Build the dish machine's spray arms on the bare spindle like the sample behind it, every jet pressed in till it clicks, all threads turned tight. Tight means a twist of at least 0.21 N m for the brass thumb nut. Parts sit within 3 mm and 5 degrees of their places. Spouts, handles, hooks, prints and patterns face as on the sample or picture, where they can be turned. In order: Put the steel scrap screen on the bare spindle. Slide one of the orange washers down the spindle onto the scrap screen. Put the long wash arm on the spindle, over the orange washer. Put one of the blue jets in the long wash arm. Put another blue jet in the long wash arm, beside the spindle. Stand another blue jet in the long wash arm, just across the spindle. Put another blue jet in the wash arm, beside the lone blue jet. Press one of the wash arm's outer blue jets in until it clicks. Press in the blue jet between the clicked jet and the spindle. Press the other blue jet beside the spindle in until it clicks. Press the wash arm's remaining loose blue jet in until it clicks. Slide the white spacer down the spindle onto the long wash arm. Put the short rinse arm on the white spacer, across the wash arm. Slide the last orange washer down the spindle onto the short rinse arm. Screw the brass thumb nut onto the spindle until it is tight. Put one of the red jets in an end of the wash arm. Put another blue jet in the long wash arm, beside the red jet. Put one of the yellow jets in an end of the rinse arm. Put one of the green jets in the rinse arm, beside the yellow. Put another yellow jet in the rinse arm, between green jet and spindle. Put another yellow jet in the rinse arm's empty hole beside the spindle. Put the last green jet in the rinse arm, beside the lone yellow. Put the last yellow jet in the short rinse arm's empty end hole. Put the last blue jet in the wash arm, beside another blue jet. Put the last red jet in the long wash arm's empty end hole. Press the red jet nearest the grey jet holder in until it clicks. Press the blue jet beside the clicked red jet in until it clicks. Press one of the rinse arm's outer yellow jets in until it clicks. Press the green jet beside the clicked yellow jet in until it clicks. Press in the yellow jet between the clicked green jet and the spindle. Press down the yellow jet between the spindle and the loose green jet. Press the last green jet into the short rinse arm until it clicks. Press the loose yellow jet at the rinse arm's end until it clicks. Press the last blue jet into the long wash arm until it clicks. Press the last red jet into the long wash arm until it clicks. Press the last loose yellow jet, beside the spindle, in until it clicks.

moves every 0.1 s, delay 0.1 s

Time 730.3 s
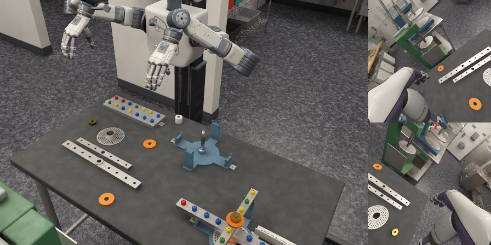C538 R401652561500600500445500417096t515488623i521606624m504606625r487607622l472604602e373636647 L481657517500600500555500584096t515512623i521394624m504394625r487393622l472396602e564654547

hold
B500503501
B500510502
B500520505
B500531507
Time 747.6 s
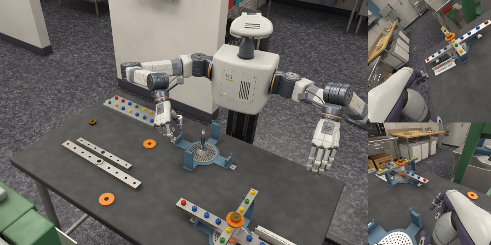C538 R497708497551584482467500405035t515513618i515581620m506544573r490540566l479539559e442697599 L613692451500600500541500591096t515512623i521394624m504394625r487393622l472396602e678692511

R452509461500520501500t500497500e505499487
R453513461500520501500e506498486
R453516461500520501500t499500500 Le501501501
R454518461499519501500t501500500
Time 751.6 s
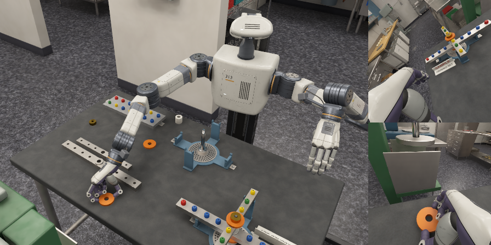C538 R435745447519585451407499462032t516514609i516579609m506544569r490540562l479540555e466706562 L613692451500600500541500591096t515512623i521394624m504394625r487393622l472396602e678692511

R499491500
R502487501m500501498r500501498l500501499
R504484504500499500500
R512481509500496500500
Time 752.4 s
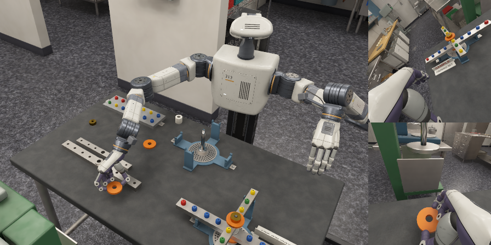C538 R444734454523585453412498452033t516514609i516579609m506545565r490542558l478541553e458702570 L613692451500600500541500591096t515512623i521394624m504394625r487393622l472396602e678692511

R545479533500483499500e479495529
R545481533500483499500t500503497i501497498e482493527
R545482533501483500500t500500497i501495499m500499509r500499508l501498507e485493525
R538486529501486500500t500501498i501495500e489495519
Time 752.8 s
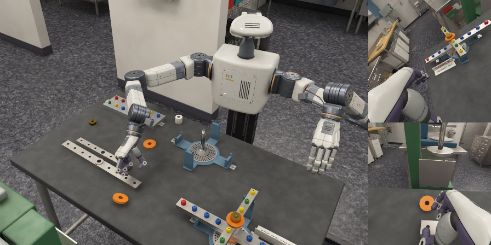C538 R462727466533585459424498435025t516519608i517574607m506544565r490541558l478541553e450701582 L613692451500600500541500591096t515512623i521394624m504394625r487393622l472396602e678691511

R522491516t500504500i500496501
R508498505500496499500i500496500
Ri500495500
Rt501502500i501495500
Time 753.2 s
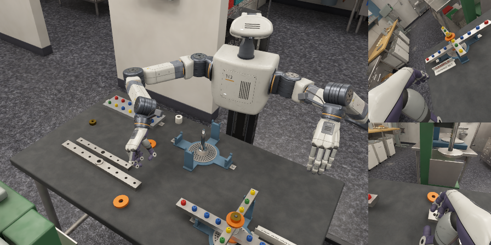C538 R470724472537585462431498428019t516522607i517569608m506543574r490541566l479539560e447699587 L613692451500600500541500591096t515512623i521394624m504394625r487393622l472396602e678692511

Rt501503499i501495500
Rt501504499i501495500
Rt500504500i500495500
Rt500504500i500495500
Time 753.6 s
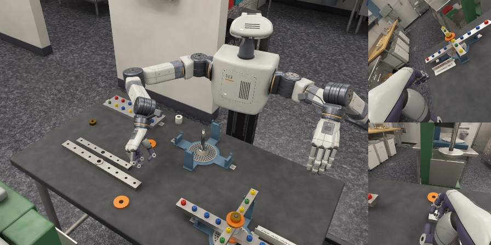C538 R470724472537585463431498427012t517526606i518562608m506543574r490541566l479539560e447700587 L613692451500600500541500591096t515512623i521394624m504394625r487393622l472396602e678692511

R500500500t500504500i500495500
Rt501504500i501495500
Rt501504500i501495500
Rt500504500i500495500
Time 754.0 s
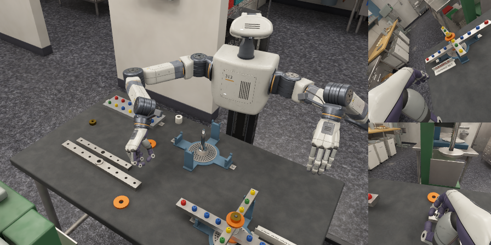C538 R470724472538585463431498427004t518531606i519556608m506543574r490541566l479539560e447700587 L613692451500600500541500591096t515512623i521394624m504394625r487393622l472396602e678692511

Rt500504500i501495500
Rt500504500
Rt500501500i500503500
R496497495500503500500t499488500i497520500
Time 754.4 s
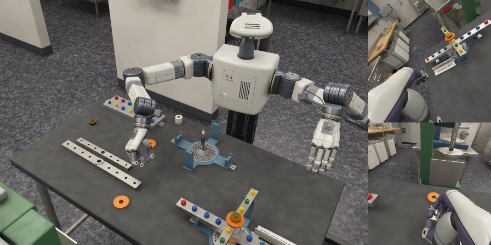C538 R470724472538585463431498427000t518535607i520551608m506543574r490541566l479539560e447700587 L613692451500600500541500591096t515512623i521394624m504394625r487393622l472396602e678692511

R490494487500506500500t497479504i495530505
R482496475500511500500t497475511i496529511
R476504466500515500500t497483511
R473512461500517500500
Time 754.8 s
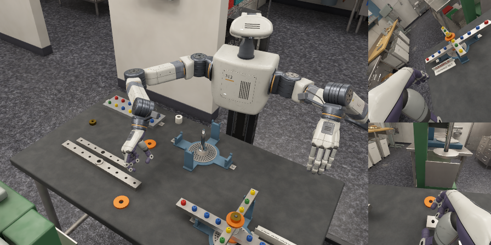C538 R465722466534585459425499434034t515514614i515583617m506543574r490541566l479539560e449699584 L613692451500600500541500591096t515512623i521394624m504394625r487393622l472396602e678692511

R471518460500518500500t498496502
R472522461500518500500e529503465
R473525463500517501500t501499500e533504465
R479527472499513501500t502500500e527506473
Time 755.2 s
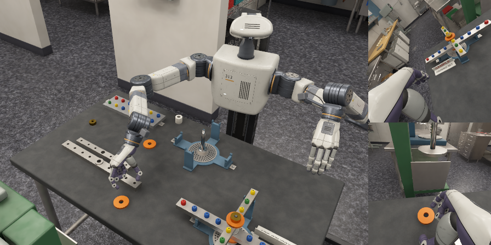C538 R454729451525585453412500453042t513507618i515586619m506543574r490541566l479539560e458700570 L613692451500600500541500591096t515512623i521394624m504394625r487393622l472396602e678692511

R487527482499509501500
R493520492
R498510497500502500500
hold
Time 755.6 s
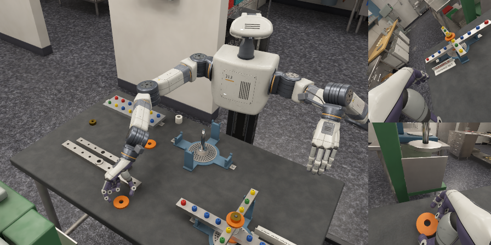C538 R448738445519585450408499462042t515508618i515586619m506543574r490541566l479539560e466703562 L613692451500600500541500591096t515512623i521394624m504394625r487393622l472396602e678692511

hold
hold
R499507501
R499513502
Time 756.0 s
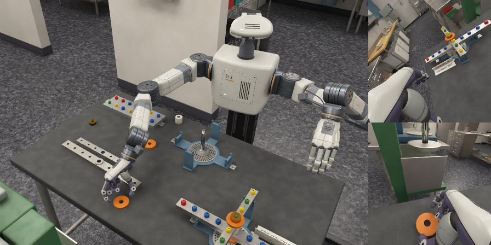C538 R449738445519585450407499462042t515508618i515586619m506543574r490541566l479539560e466703562 L613692451500600500541500591096t515512623i521394624m504394625r487393622l472396602e678692511

R499517502
R500514501
R499508500
hold
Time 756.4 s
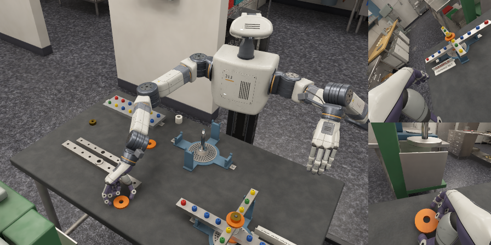C538 R448743445519585450407499462042t516508618i515586619m506543574r490541566l479539560e466705562 L613692451500600500541500591096t515512623i521394624m504394625r487393622l472396602e678692511

hold
hold
R501509496t498505493i500495492
R502513494t499505493
R502513494t498505492i500495492
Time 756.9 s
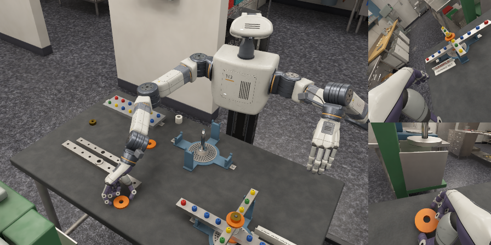C538 R449744445520585450407499462038t517510615i515583615m506543574r490541566l479539560e466706562 L613692451500600500541500591096t515512623i521394624m504394625r487393622l472396602e678692511

Rt499505494i501496495
Rt499505496i501495497
Rt498500501i500499500
R499503501t498501502i500498501m500500499r500500499l500500499
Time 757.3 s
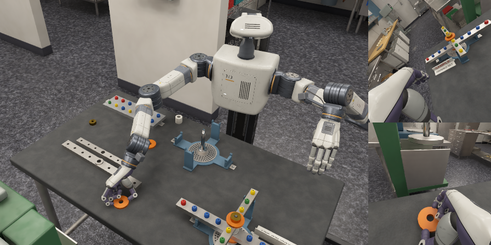C538 R449746444519585450407499462031t517515608i516579608m506543574r490541566l479539560e468707561 L613692451500600500541500591096t515512623i521394624m504394625r487393622l472396602e678692511

R499502501t498502502i500497501m500500497r500500497l500500497
R499502501t499503500i501495498
R498501502m500500497r500500497
R498498502m500500497r500500497l501501498
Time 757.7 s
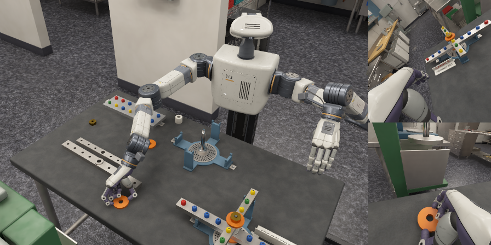C538 R449745444519585450407499462031t517515609i516579609m506544571r490541563l479539557e467707561 L613692451500600500541500591096t515512623i521394624m504394625r487393622l472396602e678692511

R499495501
R500492500m500500497r500500497l501501498
R500490500i500497500m500500497r500501498l500500498
R502487502500499500500
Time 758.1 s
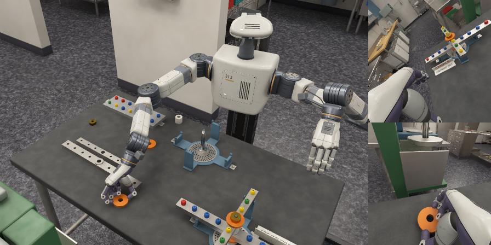C538 R449743444519585450407499462031t516514609i516578608m506544568r490541560l479540555e467706561 L613692451500600500541500591096t515512623i521394624m504394625r487393622l472396602e678692511

R505484505500498500500
R513481513500494500500m500501499r500501499l500501499
R522479521500490500500e476490522
R530478529500487500500
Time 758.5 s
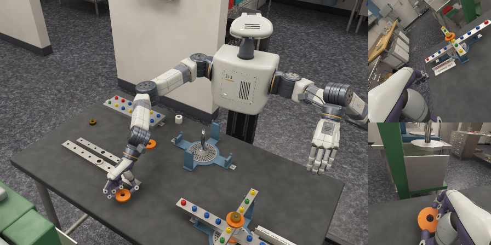C538 R452737447521585451409499458032t516514609i516579609m506544566r490542559l478541553e464704563 L613692451500600500541500591096t515512623i521394624m504394625r487393622l472396602e678692511

R535478533500485500500
R537480535500484500500
R538480535500483500500
R538481535501483500500e482493525
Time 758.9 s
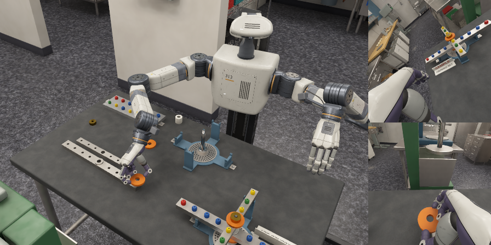C538 R465729459529585456419498442032t516514609i516579609m506545566r490542559l478541553e454701575 L613692451500600500541500591096t515512623i521394624m504394625r487393622l472396602e678692511

R539481535501482499500e485492523
R540482536501482499500e487493522
R540483536500482499500e489496519
R540483536500483500500t501504499e490494519
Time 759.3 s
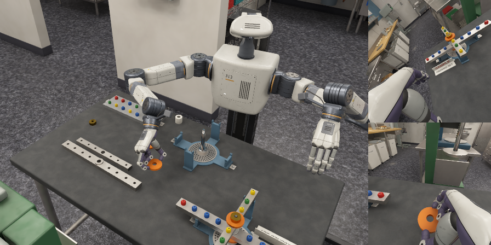C538 R481722472539585464433498425032t516514609i516579609m506545566r490542559l478541553e449699584 L613692451500600500541500591096t515512623i521394624m504394625r487393622l472396602e678692511

R539483535500483500500
R539484535501483500500
R539485536501482499500
R540485536500482499500
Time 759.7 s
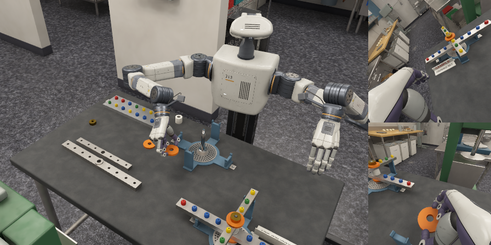C538 R496716486545585473451498413032t517515609i516579609m506545566r490542559l478541553e446697590 L613692451500600500541500591096t515512623i521394624m504394625r487393622l472396602e678692511

R540485535500483499500
R540486535500483500500e499493504
R540487535501483500500e499492503
R538490535501483500500e498494504
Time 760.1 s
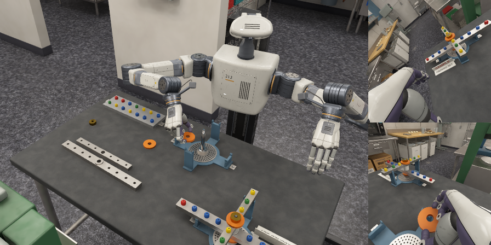C538 R512711499550585483471498404032t517515609i516579609m506545566r490542559l478541553e445696593 L613692451500600500541500591096t515512623i521394624m504394625r487393622l472396602e678692511

R536493532500484499500
R527499525500488499500
R518504516500492500500
R509505508
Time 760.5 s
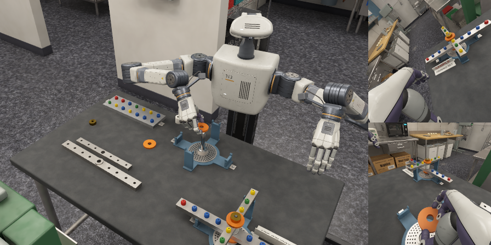C538 R524709510553585493489498401032t517515609i516579609m506545566r490542559l478541553e444694594 L613692451500600500541500591096t515512623i521394624m504394625r487393622l472396602e678692511

hold
hold
hold
R501507499
R501514499
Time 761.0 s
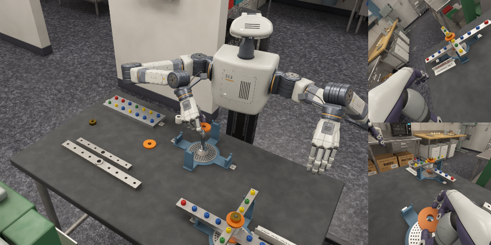C538 R526710511552585494491498400032t517515609i516579609m506545566r490542559l478541553e444695594 L613692451500600500541500591096t515512623i521394624m504394625r487393622l472396602e678692511

R501520499
R500521499
R500522500
R500525500
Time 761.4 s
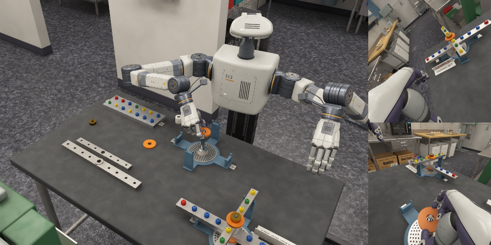C538 R526717511553585494491498400032t517515609i516579609m506545566r490542559l478541553e444698594 L613692451500600500541500591096t515512623i521394624m504394625r487393622l472396602e678692511

R500530500
R500535500
R500536500e498514506
R500534500
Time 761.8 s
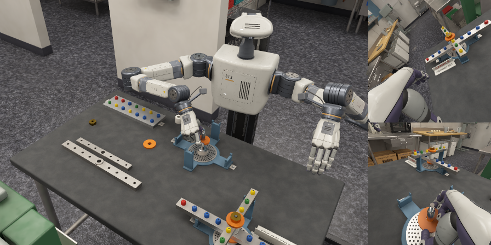C538 R526729511553585494491498400032t517515609i516579609m506545566r490542559l478541553e444703595 L613692451500600500541500591096t515512623i521394624m504394625r487393622l472396602e678692511

R500526500
R500519500
R500509500
hold
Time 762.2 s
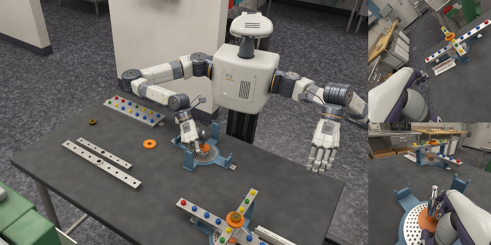C538 R526738511553585494491498400032t517515608i516579609m506545566r490542559l478541553e444708597 L613692451500600500541500591096t515512623i521394624m504394625r487393622l472396602e678691511

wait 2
Rt500503500i500497500
R499500500t500501500i500499500
R499499500t500499502i500501502
R497497500t499497504i499503505
R494490500t499495508i499505509
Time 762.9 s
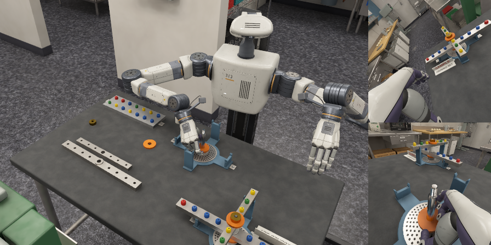C538 R526738511552585494491498400033t517514609i516580610m506545566r490542559l478541553e444708597 L613692451500600500541500591096t515512623i521394624m504394625r487393622l472396602e678691511

R489483500t499494509i500506510m500499504r500500502l500499502
R486476501i500504506m500500506r500501503l500499504
R485474502t499498503m500500506r500501504
R485471501t499499501m500500505r500500502l500500502
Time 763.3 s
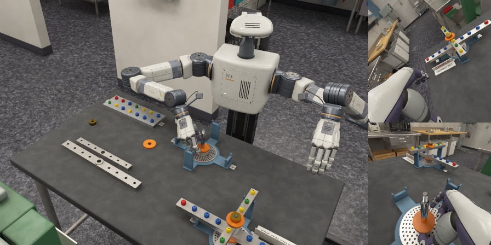C538 R522731511552585494491498400043t516507619i515587620m506544570r490542561l478540556e443706599 L613692451500600500541500591096t515512623i521394624m504394625r487393622l472396602e678691511

R486470501r500500502l500500502
R491469500
R496473501r500500502
R500483500r500499501
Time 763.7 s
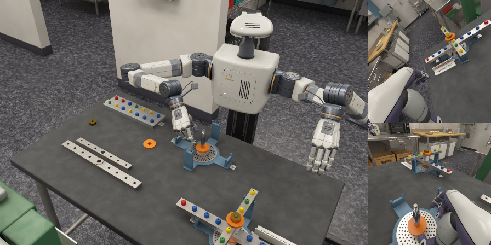C538 R517720512552585494491498400043t515507619i515587620m506544574r490543563l478540558e442701601 L613692451500600500541500591096t515512623i521394624m504394625r487393622l472396602e678691511

hold
Rr500499501l501499501
hold
Rr500499501
Rt500499500i500501500
Rt500495503i500506503
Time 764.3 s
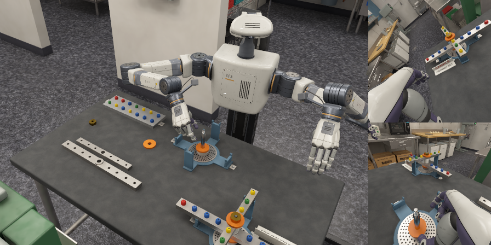C538 R517717512552585494491498400043t515507619i515587620m506544574r490541565l479539559e442699601 L613692451500600500541500591096t515512623i521394624m504394625r487393622l472396602e678691511

Rt501489504i500513504
Rt499485504i500513504
Rt501488501i501512500r500500501
Rt501491499
Rt500496499
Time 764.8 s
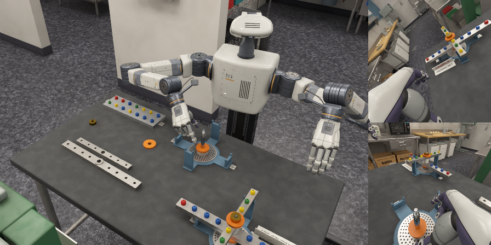C538 R517717512552585494491498400067t515492624i515603624m506544574r490541565l479539559e442699601 L613692451500600500541500591096t515512623i521394624m504394625r487393622l472396602e678691511

Ri500503499
hold
hold
R487496497501502500500t500508502i500491501
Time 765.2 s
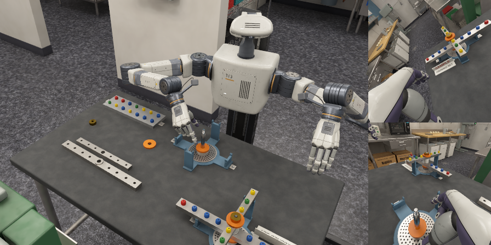C538 R517717512552585494491498400071t515487623i515603625m506544574r490541566l479539559e442699601 L613692451500600500541500591096t515512623i521394624m504394625r487393622l472396602e678691511

R472492493501504500500t500512501i500488501e497495511 Le500501500
R455492489501507500500t500514501i500489500e495496518
R446496488501508500500t500511500e495499519
R441501487502509500500t500511500i500492499e496502517
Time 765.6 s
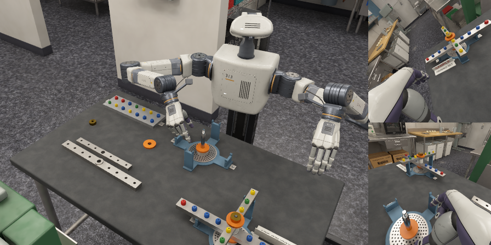C538 R509715510552585492487499401053t515499625i515591626m506544574r490541566l479539559e441698604 L613692451500600500541500591096t515512623i521394624m504394625r487393622l472396602e678691511

R441503487502509500500t500512500i500488500e497501515
R441505486502509500500t500512500i500488500
R441505486501509500500t500513499i500487499m500500499r500500499
R440506486501509501500t500502500i500497500m500500501r500499500
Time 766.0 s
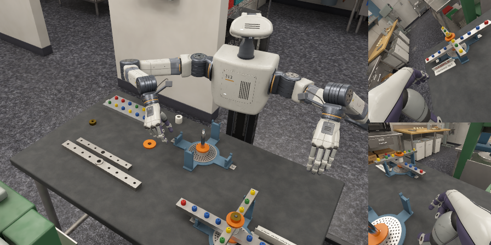C538 R487716506552585489476502403034t515513625i515580625m506544574r490541566l479539559e440699610 L613692451500600500541500591096t515512623i521394624m504394625r487393622l472396602e678692511

R441507487501509501500t500503500i500494500
R442508487502510501500t500498500i500503500m500500501
R441509486502510500500
R442510486502509500500i500504500e501499494
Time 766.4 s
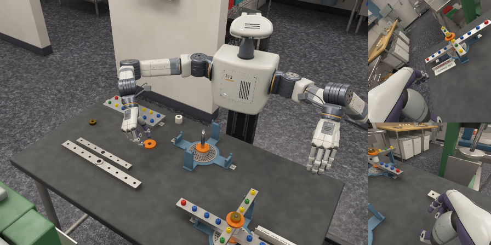C538 R464718501550585484464503407026t515518624i515573625m506544575r490540566l479539559e440700611 L613692451500600500541500591096t515512623i521394624m504394625r487393622l472396602e678692511

R442512486501509500500
R442513486501509501500
R442515487501509501500
R443517487501509501500
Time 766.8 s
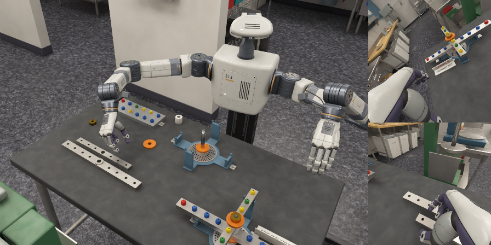C538 R442723496548586480454506412029t515517624i515577625m506544575r490540566l479539559e440700607 L613692451500600500541500591096t515512623i521394624m504394625r487393622l472396602e678692511

R447521488501509501500
R460524490501507501500
R474525493501505501500
R488518497
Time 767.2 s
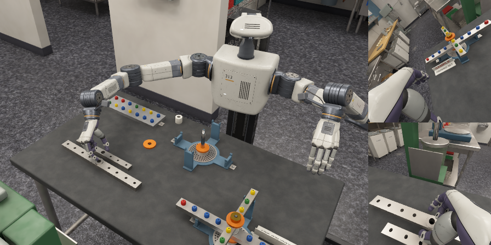C538 R422730492545586477445507417029t515517624i515577625m506544575r490540566l479539559e442703600 L613692451500600500541500591096t515512623i521394624m504394625r487393622l472396602e678692511

hold
hold
hold
hold
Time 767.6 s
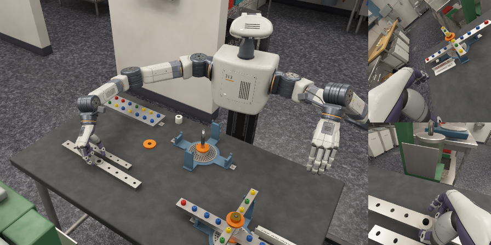C538 R419735492544586476443507418029t515517624i515577625m506544575r490540566l479539559e443704598 L613692451500600500541500591096t515512623i521394624m504394625r487393622l472396602e678692511

R500507499
R500514499
R500517499
R500514500
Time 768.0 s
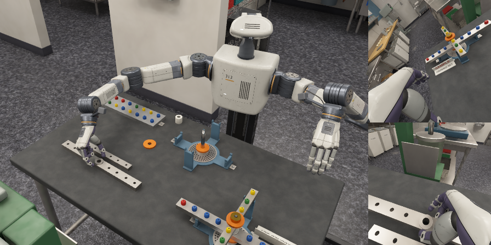C538 R419737492544587476443507418029t515517624i515577625m506544575r490540566l479539559e443705598 L613692451500600500541500591096t515512623i521394624m504394625r487393622l472396602e678692511

R500508500
hold
hold
hold
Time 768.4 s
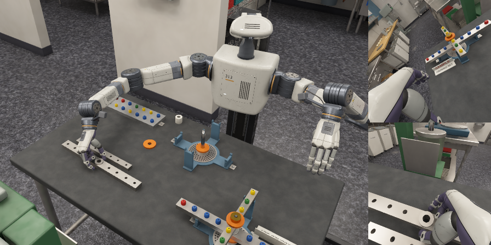C538 R419741491544587476443507418029t515517624i515577625m506544575r490540566l479539559e443707599 L613692451500600500541500591096t515512623i521394624m504394625r487393622l472396602e678692511

Rt500505500i500496500
hold
Rt500505500i500496500
Rt500499500i500496500
Ri500496500
